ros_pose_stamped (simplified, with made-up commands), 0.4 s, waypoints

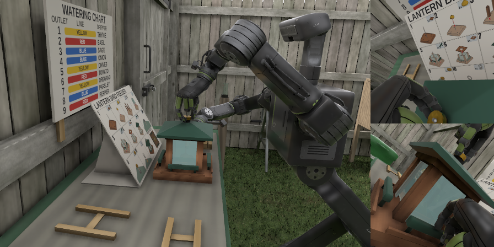R 408 -111 868, 23 53 -81, 33 74 58, 25, tips 16 19 107, 16 75 108, 6 43 74, -10 41 66, -21 39 60. L 420 -5 1033, 0 -1 -100, -82 -57 1, 22, tips 16 -25 124, 24 -63 126, 6 -61 125, -10 -40 59, -21 -40 54. Base. Camera 415 971 1271, 1 -97 -26, -100 -2 4
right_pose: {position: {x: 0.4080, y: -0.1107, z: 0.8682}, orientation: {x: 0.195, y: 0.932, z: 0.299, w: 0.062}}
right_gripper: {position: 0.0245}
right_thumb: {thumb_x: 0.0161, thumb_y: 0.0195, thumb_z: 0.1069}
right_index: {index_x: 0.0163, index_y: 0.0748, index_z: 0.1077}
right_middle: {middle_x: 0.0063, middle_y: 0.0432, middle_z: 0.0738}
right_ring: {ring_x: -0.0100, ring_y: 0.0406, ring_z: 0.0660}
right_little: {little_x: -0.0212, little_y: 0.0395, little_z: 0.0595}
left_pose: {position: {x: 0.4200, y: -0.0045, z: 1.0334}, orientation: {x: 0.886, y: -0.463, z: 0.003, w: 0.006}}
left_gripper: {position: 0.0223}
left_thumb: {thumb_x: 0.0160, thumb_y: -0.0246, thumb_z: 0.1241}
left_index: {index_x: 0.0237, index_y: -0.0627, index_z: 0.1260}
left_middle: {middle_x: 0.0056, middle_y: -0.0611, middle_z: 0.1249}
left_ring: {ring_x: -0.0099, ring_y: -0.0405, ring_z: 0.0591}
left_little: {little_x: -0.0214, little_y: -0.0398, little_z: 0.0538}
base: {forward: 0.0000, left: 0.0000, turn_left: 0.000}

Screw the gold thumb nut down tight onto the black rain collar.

right_pose: {position: {x: 0.4074, y: -0.1120, z: 0.8577}, orientation: {x: 0.195, y: 0.935, z: 0.290, w: 0.059}}
right_gripper: {position: 0.0096}
right_index: {index_x: 0.0173, index_y: 0.0660, index_z: 0.1079}
right_middle: {middle_x: 0.0063, middle_y: 0.0434, middle_z: 0.0735}
right_little: {little_x: -0.0209, little_y: 0.0396, little_z: 0.0596}
left_pose: {position: {x: 0.4201, y: -0.0061, z: 1.0323}, orientation: {x: 0.631, y: -0.776, z: -0.002, w: 0.008}}
left_gripper: {position: 0.0071}
left_thumb: {thumb_x: 0.0150, thumb_y: -0.0392, thumb_z: 0.1200}
left_index: {index_x: 0.0227, index_y: -0.0521, index_z: 0.1225}
left_middle: {middle_x: 0.0057, middle_y: -0.0546, middle_z: 0.1224}
left_ring: {ring_x: -0.0099, ring_y: -0.0419, ring_z: 0.0565}
left_little: {little_x: -0.0215, little_y: -0.0408, little_z: 0.0518}
